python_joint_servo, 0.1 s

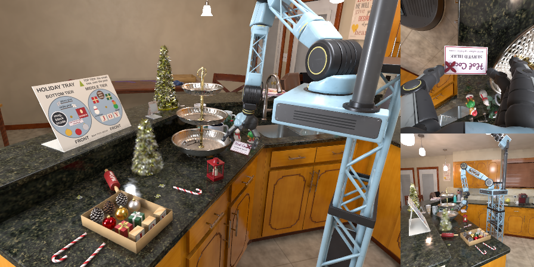R joints 39 54 16 139 34 -30 -69, 453 -189 139, 17 -17 -97, 98 11 15, 94, tips 0 -63 176, 30 99 175, 0 55 178, -30 100 175. Torso joints 877. Base. Camera -94 1044 681, 52 -78 -35, -83 -56 1
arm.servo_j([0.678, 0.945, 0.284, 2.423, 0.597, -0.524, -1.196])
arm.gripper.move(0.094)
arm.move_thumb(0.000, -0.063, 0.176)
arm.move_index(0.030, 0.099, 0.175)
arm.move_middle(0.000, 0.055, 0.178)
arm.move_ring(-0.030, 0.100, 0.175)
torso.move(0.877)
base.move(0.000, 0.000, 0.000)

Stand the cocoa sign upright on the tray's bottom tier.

arm.servo_j([0.633, 0.945, 0.235, 2.425, 0.500, -0.582, -1.340])
arm.gripper.move(0.079)
arm.move_thumb(0.000, -0.049, 0.176)
arm.move_middle(0.000, 0.035, 0.176)
arm.move_ring(-0.030, 0.099, 0.175)
torso.move(0.876)
